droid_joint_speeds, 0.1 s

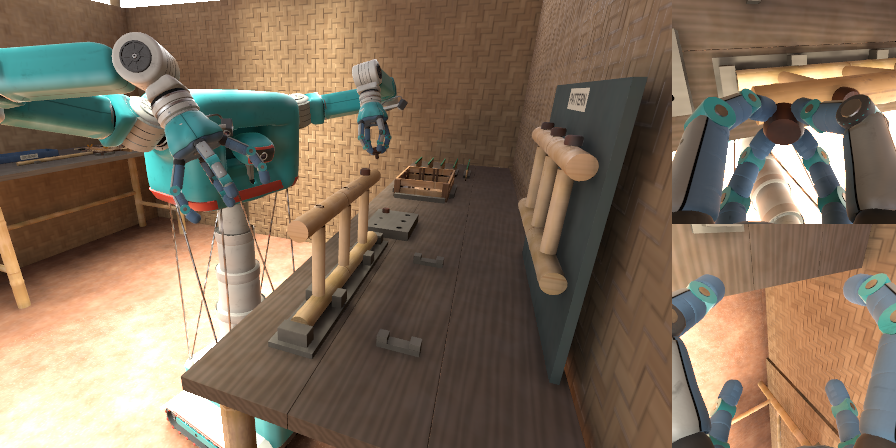R joints 50 100 -34 119 -88 64 -107, 466 -405 301, 55 12 -83, 72 -57 40, 99, tips 0 -56 123, 57 0 123, 0 57 123, -57 0 123. L joints 84 66 -54 126 -88 81 46, 417 160 297, 32 -27 -91, 76 -50 42, 19, tips 0 16 122, 16 0 122, 0 -16 122, -16 0 122. Torso joints 425. Base. Camera 878 -755 449, -51 79 -34, 84 55 2

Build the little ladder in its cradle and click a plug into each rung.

[-0.01, 0.00, 0.00, -0.01, 0.00, -0.01, -0.01, 0.21, 0.000, 0.000, 0.000, 0.000, 0.000, 0.000, 0.000, 0.000, 0.000, 0.000, 0.000, 0.000, 0.30, -0.79, -0.22, -0.38, -0.32, 0.12, 0.40, 0.97, 0.000, 0.000, 0.000, 0.000, 0.000, 0.000, 0.000, 0.000, 0.000, 0.000, 0.000, 0.000, 0.000, 0.000, 0.000, 0.00]
